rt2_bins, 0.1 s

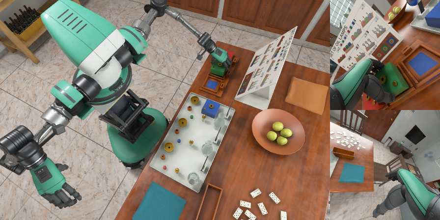R 397 -417 435, 0 0 -100, 94 -34 0, 96, tips 15 -12 123, 21 106 124, 4 106 125, -13 107 122, -28 104 102. L 428 550 75, 2 19 -98, -99 -12 -4, 78, tips 15 0 124, 22 -93 125, 4 -93 126, -12 -93 121, -28 -89 109. Base. Camera 755 -260 1092, -36 31 -88, 78 62 -10

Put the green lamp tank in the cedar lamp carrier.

0 128 128 128 128 128 128 0 128 128 128 128 128 128 128 128 128 128 128 128 128 128 128 128 128 127 128 128 129 86 128 128 128 128 128 128 128 128 128 128 128 128 128 128 128 128 128 128
